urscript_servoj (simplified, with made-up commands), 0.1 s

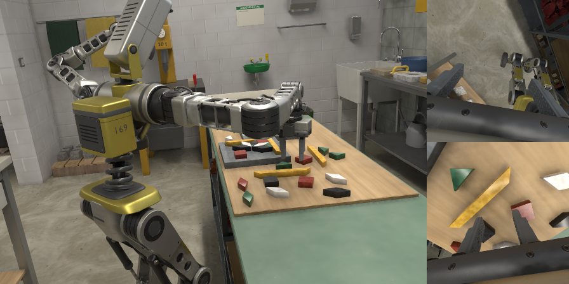R joints 94 99 -92 117 -90 92 7, 305 -449 954, 0 0 -100, 19 -98 0, 48. L joints 169 72 -129 115 -55 115 -137, 281 339 1179, 0 0 -100, 0 -100 0, 110. Torso joints 400. Base. Camera -665 -974 1368, 71 63 -31, 64 -76 -8
right: servoj([1.6370, 1.7212, -1.6000, 2.0363, -1.5623, 1.6093, 0.1256])
right: rq_move(145)
left: servoj([2.9530, 1.2628, -2.2536, 2.0060, -0.9518, 2.0091, -2.3950])
left: rq_move(0)
set_torso([0.400])
set_base([0.000, 0.000, 0.0000])

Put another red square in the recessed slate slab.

right: servoj([1.6223, 1.7483, -1.6073, 2.0110, -1.5716, 1.5890, 0.0383])
right: rq_move(117)
left: servoj([2.9536, 1.2617, -2.2531, 2.0068, -0.9503, 2.0088, -2.3933])
set_base([0.000, 0.000, -0.0006])
